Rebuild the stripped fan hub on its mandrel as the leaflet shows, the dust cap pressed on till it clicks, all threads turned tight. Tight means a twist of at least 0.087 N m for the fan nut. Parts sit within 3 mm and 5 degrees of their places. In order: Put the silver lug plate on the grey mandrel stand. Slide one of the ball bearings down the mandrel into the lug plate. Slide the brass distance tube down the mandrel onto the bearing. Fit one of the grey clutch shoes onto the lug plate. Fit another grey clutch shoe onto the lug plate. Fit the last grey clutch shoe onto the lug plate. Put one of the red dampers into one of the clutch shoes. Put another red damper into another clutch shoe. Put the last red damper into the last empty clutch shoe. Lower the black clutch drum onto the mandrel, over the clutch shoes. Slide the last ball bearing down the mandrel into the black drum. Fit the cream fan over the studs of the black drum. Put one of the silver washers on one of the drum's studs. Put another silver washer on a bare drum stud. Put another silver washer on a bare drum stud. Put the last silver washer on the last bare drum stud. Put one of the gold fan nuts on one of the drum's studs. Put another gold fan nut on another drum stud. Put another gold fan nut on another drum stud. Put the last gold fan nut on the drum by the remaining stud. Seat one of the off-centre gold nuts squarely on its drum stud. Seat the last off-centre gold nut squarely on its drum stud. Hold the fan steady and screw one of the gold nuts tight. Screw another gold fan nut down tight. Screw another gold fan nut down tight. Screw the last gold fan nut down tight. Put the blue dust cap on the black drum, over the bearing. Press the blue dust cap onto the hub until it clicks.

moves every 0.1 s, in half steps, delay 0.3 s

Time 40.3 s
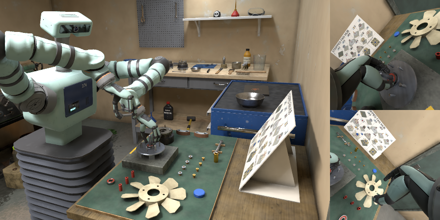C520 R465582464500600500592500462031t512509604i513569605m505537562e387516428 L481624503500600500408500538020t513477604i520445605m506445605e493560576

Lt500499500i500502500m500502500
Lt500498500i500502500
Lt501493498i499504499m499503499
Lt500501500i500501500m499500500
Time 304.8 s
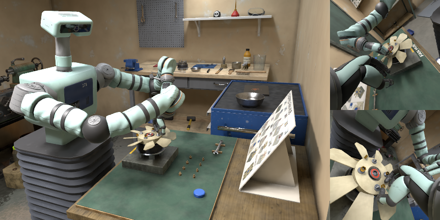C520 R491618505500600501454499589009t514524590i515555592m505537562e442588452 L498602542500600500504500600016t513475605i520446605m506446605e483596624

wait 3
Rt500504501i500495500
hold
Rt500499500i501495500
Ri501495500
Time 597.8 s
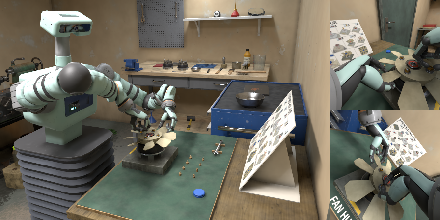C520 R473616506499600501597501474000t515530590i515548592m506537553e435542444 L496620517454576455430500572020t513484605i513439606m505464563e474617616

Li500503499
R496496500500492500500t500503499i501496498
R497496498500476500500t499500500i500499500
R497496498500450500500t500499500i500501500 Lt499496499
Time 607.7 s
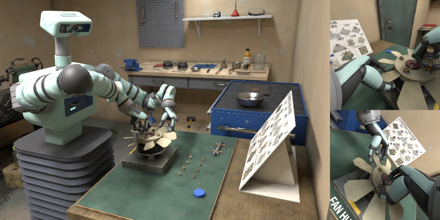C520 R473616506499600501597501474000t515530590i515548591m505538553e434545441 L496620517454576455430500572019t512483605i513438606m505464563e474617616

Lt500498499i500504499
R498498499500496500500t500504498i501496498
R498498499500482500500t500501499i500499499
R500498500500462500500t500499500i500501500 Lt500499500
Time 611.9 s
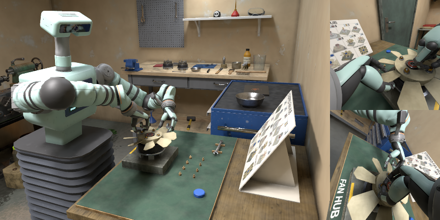C520 R474616506499600500592501540000t515530589i515549592m505537554e425551429 L496620517454576455430500572019t513483604i513439606m505464563e474617616

R496498502498580499500
R497496501497542498500
R497498501498512499500 Lt500497500i500503500
R498498499
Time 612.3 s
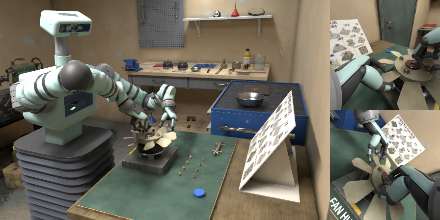C520 R473616506499600501596501471001t515529590i515548592m505537553e435543443 L496620517454576455430500572019t513483604i513439605m505464563e474617616

hold
Rt501506498i501494497
R497498501500494500500t501504499i501496498
R497498501500480500500t500501500i500499500
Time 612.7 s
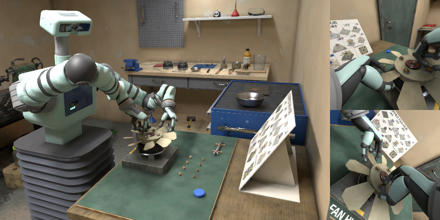C520 R473616506500600500592500460001t515529590i515548592m505537553e437539450 L496620517454576455430500572019t513482604i513439605m505464563e474617616

R498498499500458500500t500499500i500501500 Li500503499
R498498499500426500500t500498500i500502500 Lt500498500
R498498499500402500500t500497500i500503500
R497498498500394500500t500498500
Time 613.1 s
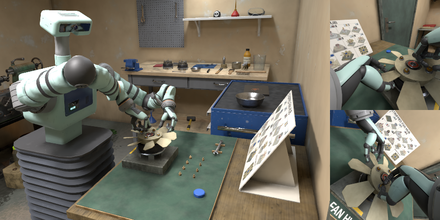C520 R473616506500600500596500471001t515529590i515548592m505537553e436540448 L496620517454576455430500572019t513482604i513438606m505464563e474617616

R497500498502394501500
R498498499502398501500 Lt500498500i500503500
R502496501503402499500e487522483
R502498501503402499500i500499499e501560487
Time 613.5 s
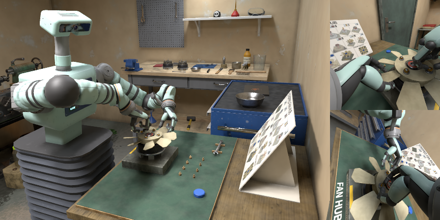C520 R473616506499600499591502542005t515527590i515551592m505537553e428550431 L496620517454576455430500572019t513482604i513439605m505464563e474617616

R502498501503396499500
R499498502502392501500
R496498502502400501500
R496498502503438499500
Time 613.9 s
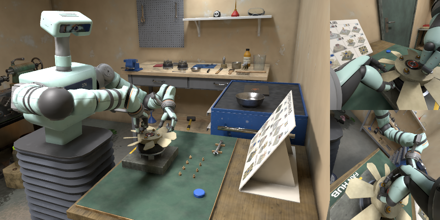C520 R474616506500600498536502593005t515527590i515552592m505537553e424557426 L496620517454576455430500572019t513483605i512438605m505464563e474617616

R496498502500478500500
hold
hold
Rt500502500i500498500m500499509
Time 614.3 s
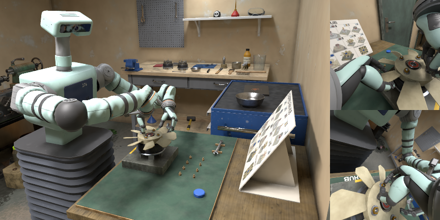C520 R474616507500600501478499598005t515527590i515551591m505537553e431568432 L496620517454576455430500572019t513483605i512439605m505464563e474617616

Rt500505500i500495500
Ri500500501
Ri500501500
Rt500500501 Li501504500
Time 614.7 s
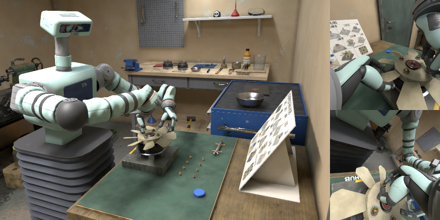C520 R474616507500600500478500598003t515527590i515551591m505536557e431567432 L496620517454576455430500572019t513483605i512439605m505464563e474617616

Rt500500499i500496498
Rt501502498i501494498m500500498
R498498499500506500500m500500497 Lt499498500
R498498499500518500500i501495498
R498498496500548500500t500503499i501494498m500500497 Li500504499
R498498496501578498500t500504498i501494497
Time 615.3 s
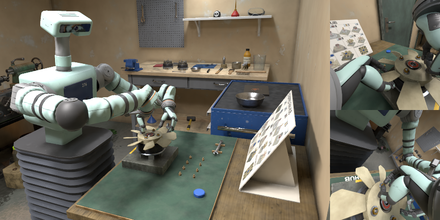C520 R474616507500600500478500598000t515531590i515550592m505536562e431567432 L496620517454576455430500572019t513483605i513439606m505464563e474617616

R498498496501590498500i501493497m500500497 Lt500498499
R498498496501592498500
R497498498503594499500m500500497
R496498500503594499500
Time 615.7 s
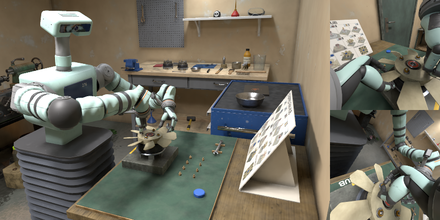C520 R474616506500600499513501599000t515531590i515549592m505537558e427564428 L496620517454576455430500572019t512483605i513439606m505464563e474617616

R496498500501594498500m500500498 Li500503499
R497496501501594498500
R497496501501594498500
R497498501501594498500m500501499 Lt500498500
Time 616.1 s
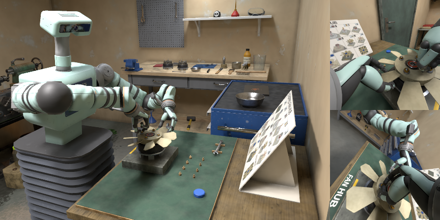C520 R474616506499600499575501566000t515530589i515549592m505537555e424552427 L496620517454576455430500572019t513483604i513439605m505464563e474617616

R497498501500592500500e548452583 Le501500498
R497498501500586500500
R497498501498554499500
R497498501498520499500
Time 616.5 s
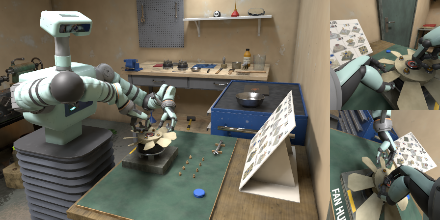C520 R473616506500600501600500501000t515530590i515548592m505537554e432547437 L496620517454576455430500572019t513483604i513439605m505464563e474617616

R498498499498504499500
Lt500498500
R497498501500498500500t500503499i500497498 Li500503500
R497498501500484500500t500501500i500499500
